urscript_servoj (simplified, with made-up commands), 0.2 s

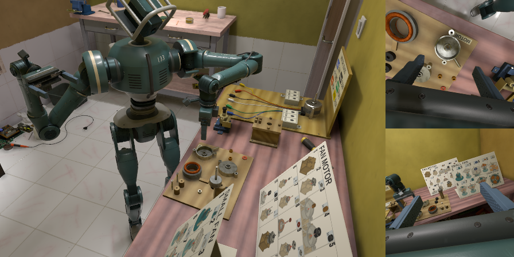R joints 1 42 76 139 -69 86 -2, 282 -352 380, 85 53 -7, 53 -85 -2, 110. L joints 98 43 -93 116 -84 90 -56, 398 147 140, 0 0 -100, -79 62 0, 93. Torso joints 477. Base. Camera 1212 -329 804, -73 37 -57, 44 90 3
right: servoj([0.0226, 0.7339, 1.3196, 2.4225, -1.2006, 1.5040, -0.0311])
right: rq_move(0)
left: servoj([1.7154, 0.7555, -1.6292, 2.0213, -1.4613, 1.5623, -0.9719])
left: rq_move(39)
set_torso([0.477])
set_base([0.000, 0.000, 0.0000])

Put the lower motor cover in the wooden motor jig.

left: servoj([1.6415, 0.7470, -1.6702, 2.0156, -1.5498, 1.5022, -0.9692])
left: rq_move(46)
